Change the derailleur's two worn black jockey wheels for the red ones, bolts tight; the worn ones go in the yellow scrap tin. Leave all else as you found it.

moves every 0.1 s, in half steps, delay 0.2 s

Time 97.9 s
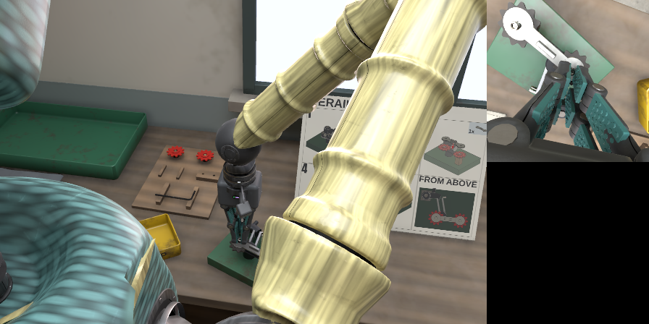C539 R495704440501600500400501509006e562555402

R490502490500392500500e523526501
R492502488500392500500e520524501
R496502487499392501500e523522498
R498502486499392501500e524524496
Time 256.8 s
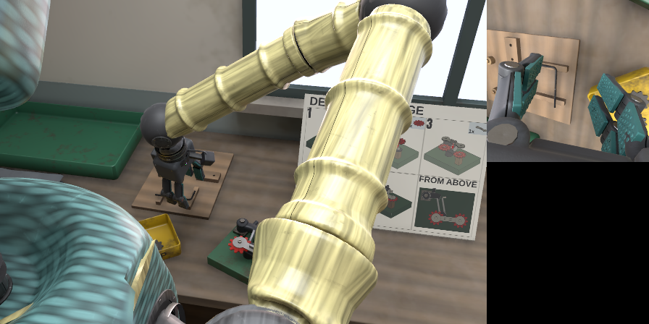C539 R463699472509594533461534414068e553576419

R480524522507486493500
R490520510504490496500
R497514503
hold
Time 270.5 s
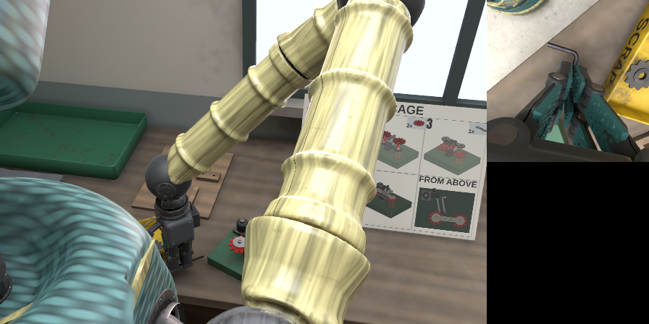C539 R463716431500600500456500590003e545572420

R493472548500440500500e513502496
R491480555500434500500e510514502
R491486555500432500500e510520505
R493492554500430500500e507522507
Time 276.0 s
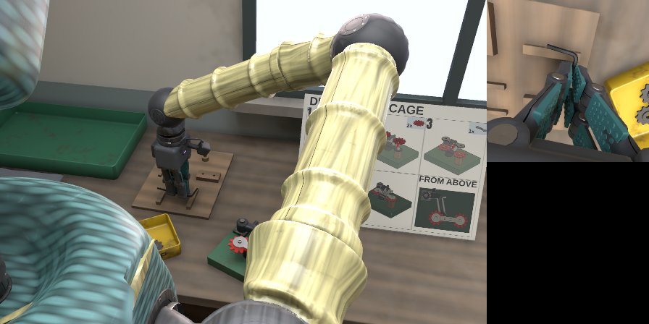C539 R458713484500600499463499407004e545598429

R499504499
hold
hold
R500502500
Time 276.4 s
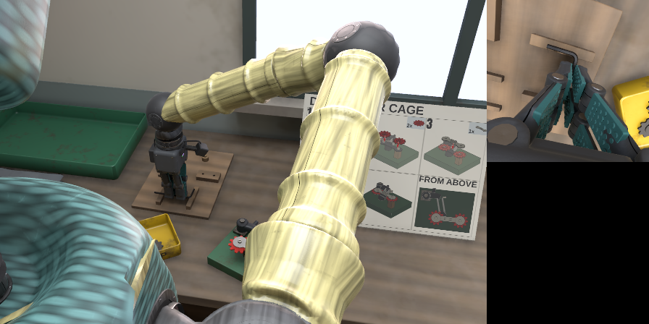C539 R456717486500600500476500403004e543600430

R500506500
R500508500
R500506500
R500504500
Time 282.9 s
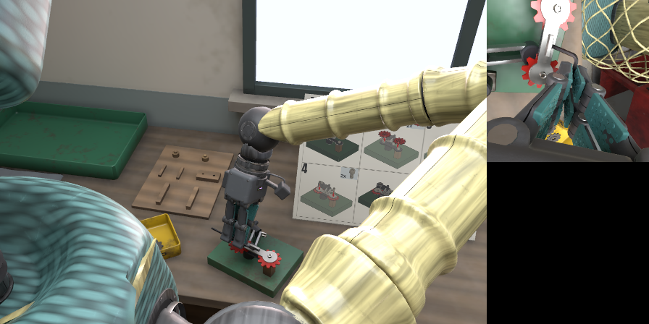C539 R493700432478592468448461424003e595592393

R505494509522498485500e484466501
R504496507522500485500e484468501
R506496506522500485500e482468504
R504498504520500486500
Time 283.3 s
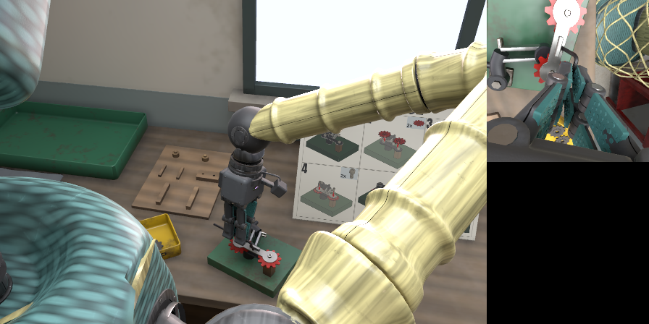C539 R494699434487597481445477420004e592584393

R501500504516500488500
R501500504513500490500
R503498503510500493500
R501492501507500496500
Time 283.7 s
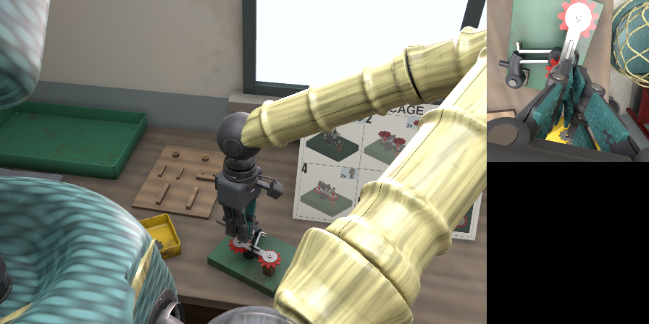C539 R495698435497600496443496418003e588577394

R497484497
R489480500506500506500
R477482508512500519500
R476486512515500524500e542526469
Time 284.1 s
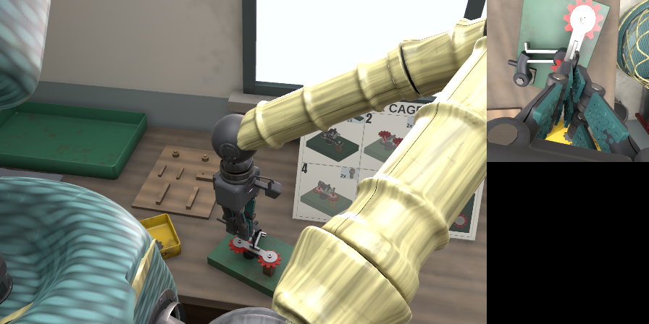C539 R495697435502600503443504418003e586574394

R478492512514500520500
R484496509510500513500
R493498504504500507500
hold
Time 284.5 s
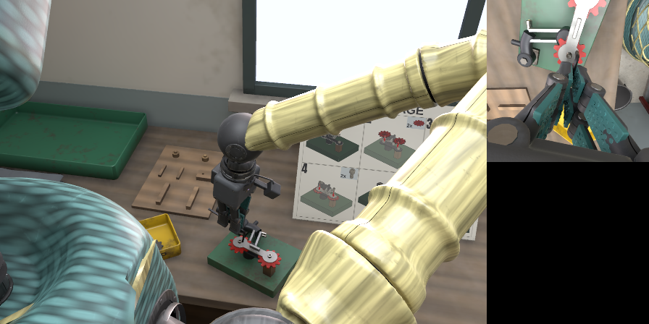C539 R490694438488598513443504418003e592577389

hold
hold
hold
R497500500
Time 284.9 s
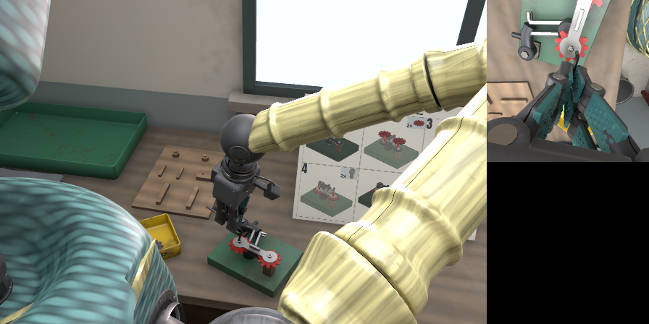C539 R490693438485598515443503418003e594578388

hold
hold
hold
R499500501500500497500
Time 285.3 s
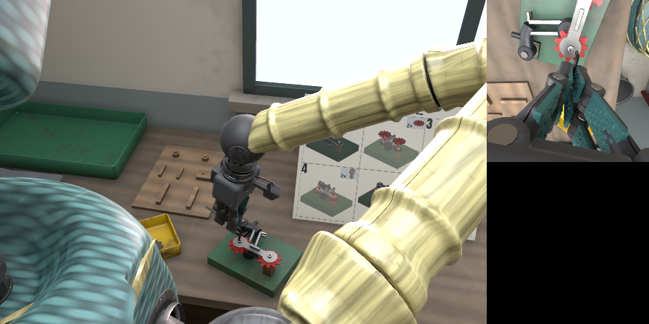C539 R490694438485598515443503418003e594578388

R500502506500500494500
R500504508500500494500
R501506507
R503508506
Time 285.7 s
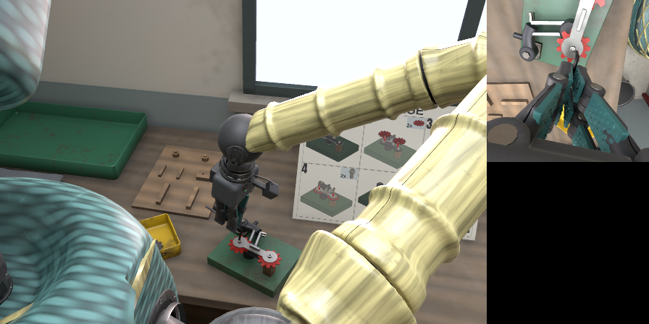C539 R490694439487598515443505418003e592577389

R501506504
R497504503
R496504501
hold
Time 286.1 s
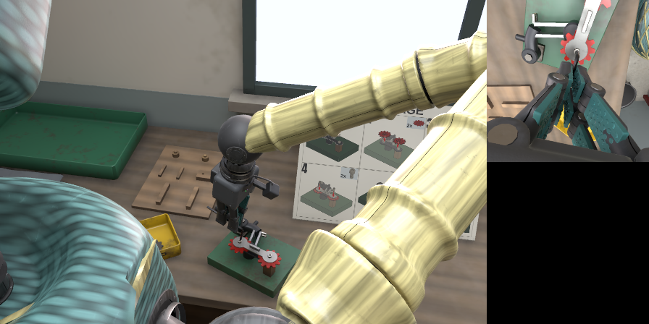C539 R490696440488598515443505418003e591578390

R499502501
R499504501
R500500500
hold
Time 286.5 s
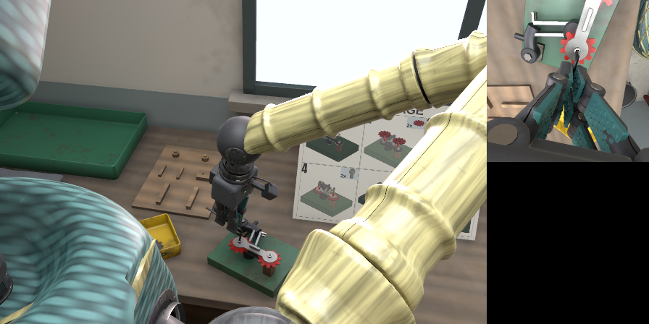C539 R490696440488598515443505418003e591578391

hold
hold
hold
hold
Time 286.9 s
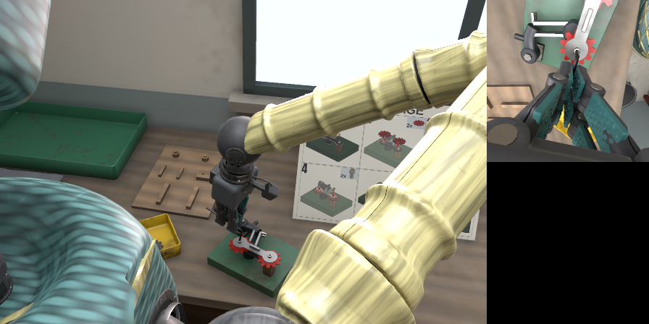C539 R490696440488598515443505418003e591578391

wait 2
R500502500
hold
R501504499
R501504499499500499500
R500504500496500496500
R499506501493500490500
R497506503492500488500
R497504503493500490500
R499504501495500491500
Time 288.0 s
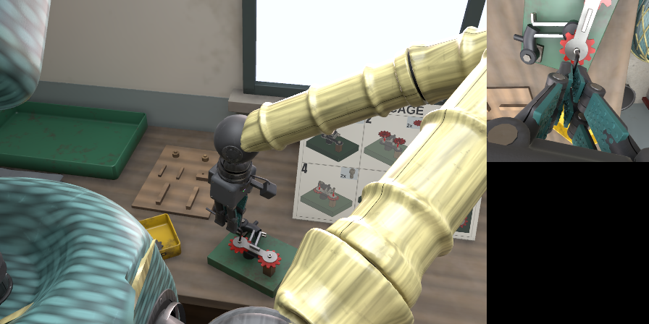C539 R489696440490599513443505418003e588577393

R500504503496510493500
R504502504499524496500
R506502506500532497500
R508502506499534499500
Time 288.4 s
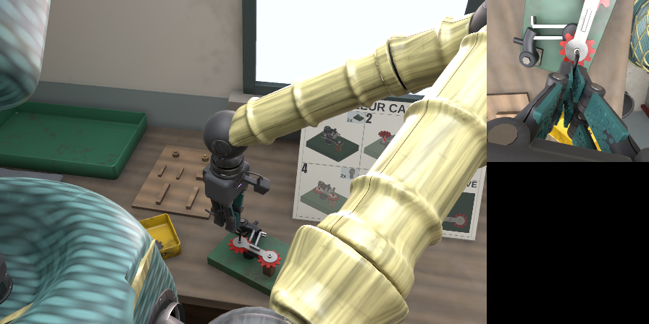C539 R489697441497600508442504419003e583574398

R508504506499536499500
R508504506499536499500
R508504506499536499500
R510504505499536499500
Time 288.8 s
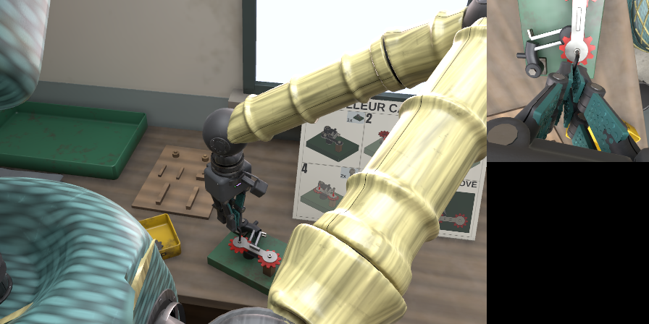C539 R490697443500600507422505438003e581573398

R510504505499536499500
R508504503499536499500
R510504502500536497500
R510502502499536499500
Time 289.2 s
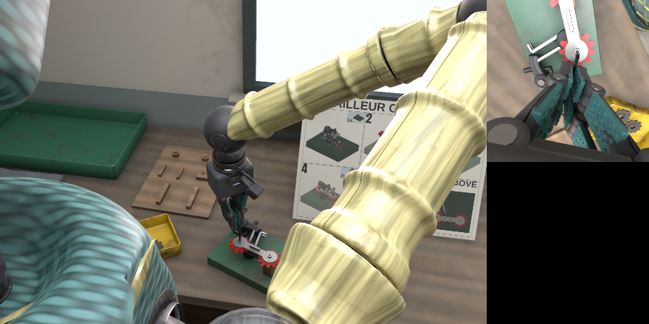C539 R492697444503600505408504461003e579571399

R510504502499536499500
R510504502499534499500
R508502500500526500500
hold
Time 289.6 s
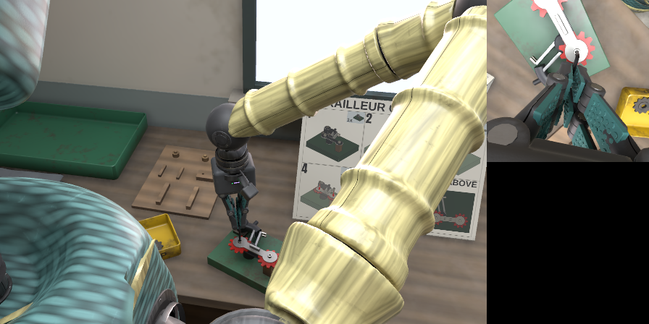C539 R494697445505600502401505488003e577569399

hold
Re501506501
hold
R503502500500510500500
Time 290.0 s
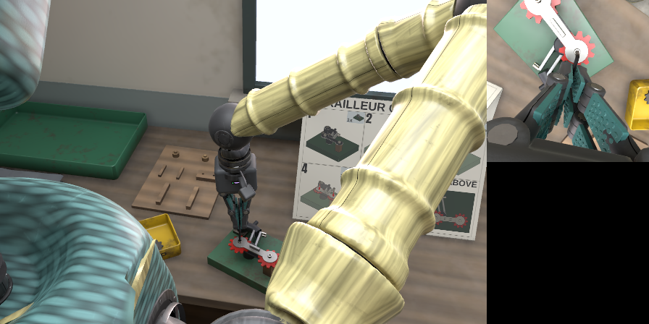C539 R495698445505600502400505499003e577569399

R507502499500526500500
R510502499501534499500
R510502499500536497500
R509504497499536499500
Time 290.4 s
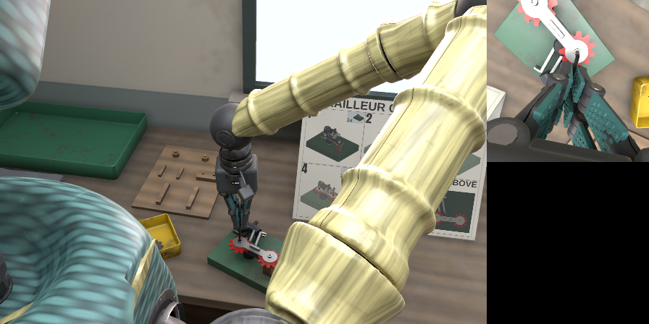C539 R496698445505600501400504509003e578569399

R510502496500536500500
R511502495503536500500
R511502495501536499500
R509502495500536497500
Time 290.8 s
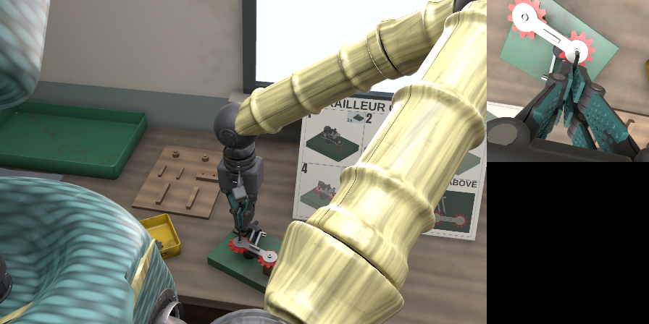C539 R498698444505600499407505536003e577567398

R509502495500536497500
R509502492501536499500
R509502492501538499500
R509502492501538499500
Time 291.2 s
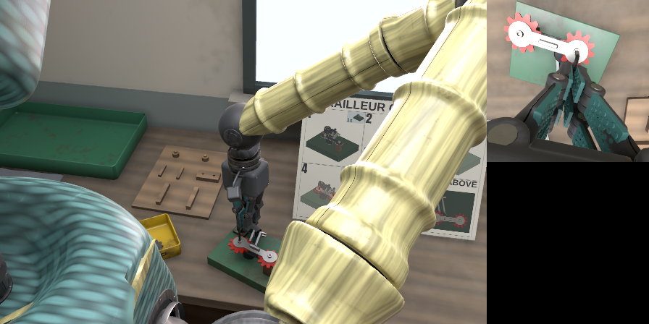C539 R500698443505600498420505560003e577565397

R507502490500536497500
R504502493500526497500
hold
hold
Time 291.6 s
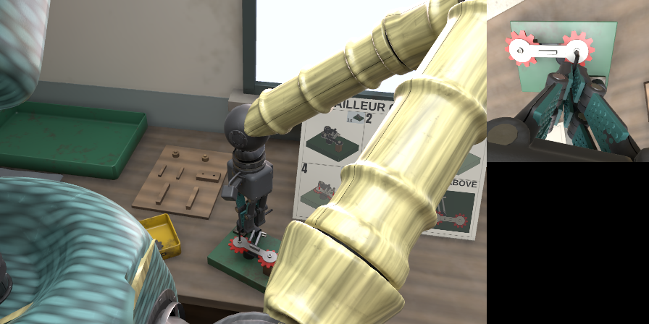C539 R501698442504600497437504577003e577562396

hold
R502500496501512499500
R504502493501528499500
R505502490500536497500
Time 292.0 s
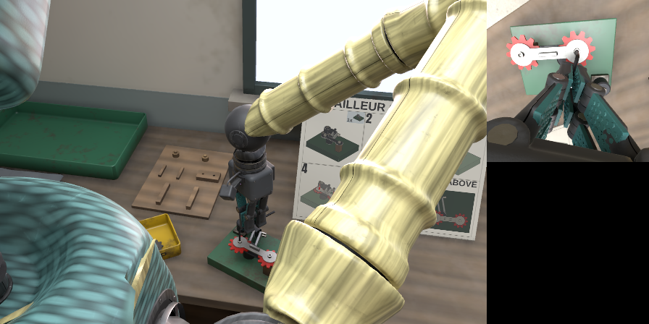C539 R502698442504600497443505582003e576562396

R505502490500536497500
R503502489500536497500
R503502489500538497500
R502502490499538499500
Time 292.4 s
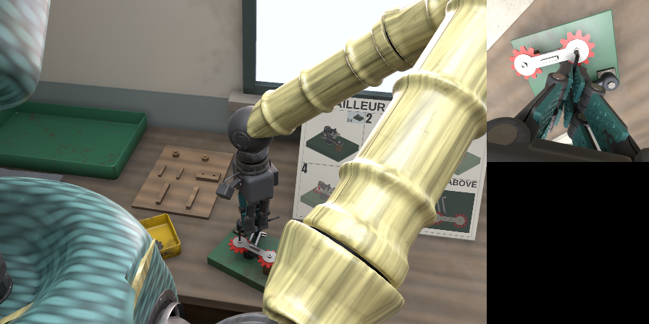C539 R503698440503600496463504593003e575559395

R500502489500538500500
R500500492501528499500
hold
R499500499499504499500
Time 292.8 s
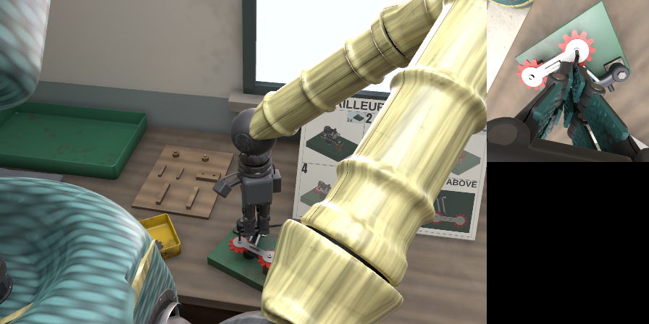C539 R504699438502600496489504599003e573556394

hold
Re503506503
R499500501499494499500
R497500506500482500500
